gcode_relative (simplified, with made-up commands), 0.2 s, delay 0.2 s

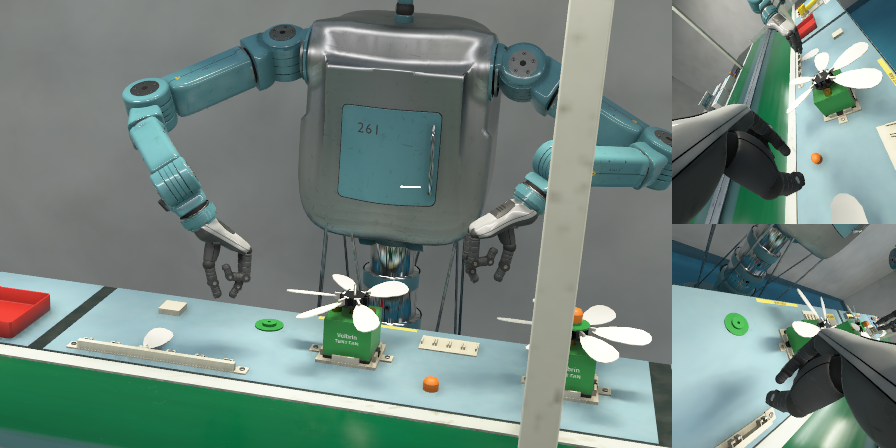R 439 -227 122, 16 0 -99, -52 85 -9, 5, tips 15 32 124, 16 61 125, 6 44 74. L 407 232 203, 1 0 -100, -47 88 0, 16, tips 15 -25 124, 16 -68 125, 7 -44 74. Base. Camera 2046 339 810, -93 -21 -31, -24 97 5

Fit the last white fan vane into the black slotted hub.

T1 G91 G1 X16.3 Y-40.8 Z-14.9 A0.6 B-1.0 C-10.3 S4.7
T2 G91 G1 X0.0 Y0.0 Z0.0 A0.0 B0.0 C0.0 S15.0
